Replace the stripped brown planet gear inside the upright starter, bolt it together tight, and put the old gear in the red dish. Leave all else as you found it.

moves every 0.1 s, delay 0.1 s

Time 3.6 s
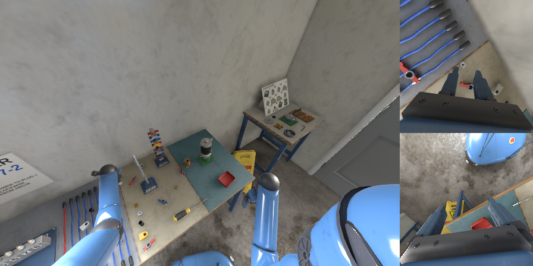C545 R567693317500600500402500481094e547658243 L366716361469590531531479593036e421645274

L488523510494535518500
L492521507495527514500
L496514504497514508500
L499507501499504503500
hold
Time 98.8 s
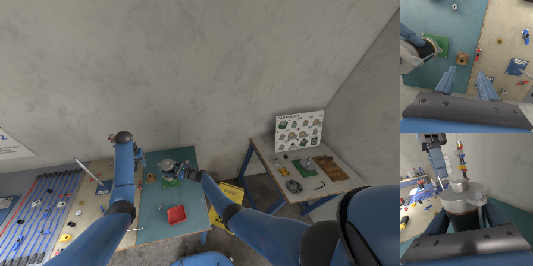C545 R446694370406510532532500595075e532649288 L411680363500600500402500481050e430638287

hold
hold
R501496499
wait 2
R500488499
R500478499
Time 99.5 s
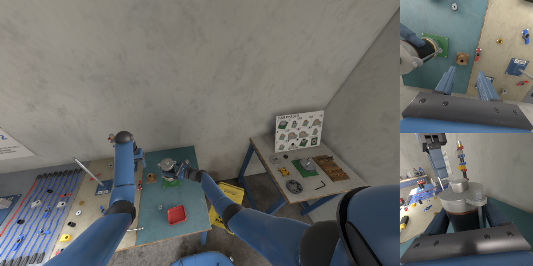C545 R446694370406510532532500595075e532649288 L411681363500600500402500481050e430638287

R501468499
R501465498
R501463499
R500463499
R500464499
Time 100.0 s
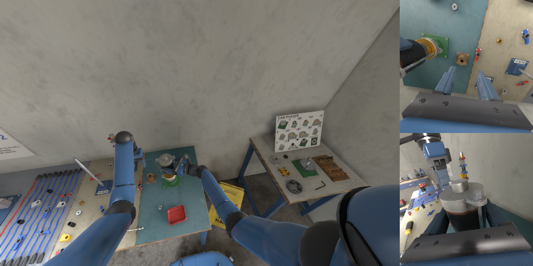C545 R446680370406510532532500595075e535652282 L411681363500600500402500481050e430638287

R500464499
R500465499
R502467499 L501498500
R510473500 L506492507
R519478503 L513486514
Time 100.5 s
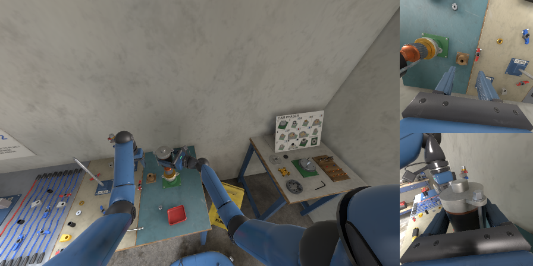C545 R447663370406510532532500595075e537653279 L411681363500600500402500481050e430638287

R529483505 L528483518
R538487507 L543484518
R542490507 L551489513
R542491506 L553496508
R541494506 L551509500
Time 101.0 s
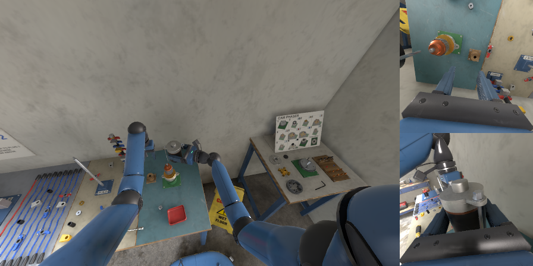C545 R463656373406510532532500595075e542654277 L428674372500600500402500481050e437633294

R540496506 L545520494
R539498506 L532529489
R537501506 L518531488
R527504505 L507525491
R517505503 L502515496
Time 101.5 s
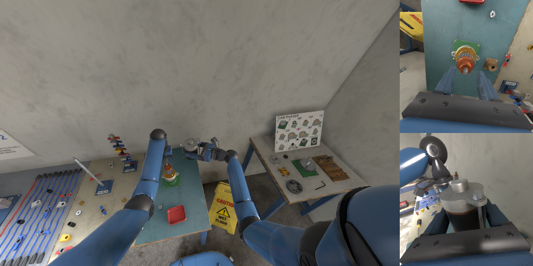C545 R483656377406510532532500595075e547654279 L448684370500600500402500481050e446637290

R508503500 L500509499
L499507499
hold
hold
hold
